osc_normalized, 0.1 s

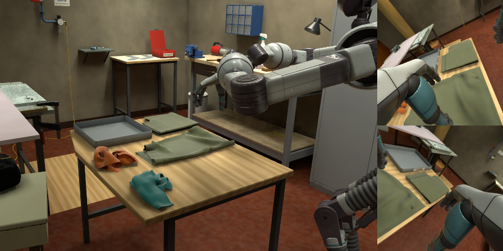R 719 -81 936, 0 0 -100, 100 0 0, 100, tips 21 -2 154, 30 118 155, 6 118 155. L 722 169 935, 1 0 -100, -100 0 -1, 100, tips 21 2 153, 30 -118 154, 5 -118 155. Base. Camera -44 1661 1372, 48 -82 -31, -86 -52 3

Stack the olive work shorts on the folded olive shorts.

[0.000, 0.000, 0.000, 0.000, 0.000, 0.000, -0.67, 0.000, 0.000, 0.000, 0.000, 0.000, 0.000, 0.000, 0.000, 0.000, 0.000, 0.000, 0.000, 0.000, 0.000, 0.000, -0.68, 0.000, 0.000, 0.000, 0.000, 0.000, 0.000, 0.000, 0.000, 0.000, 0.022, -0.105, 0.036]
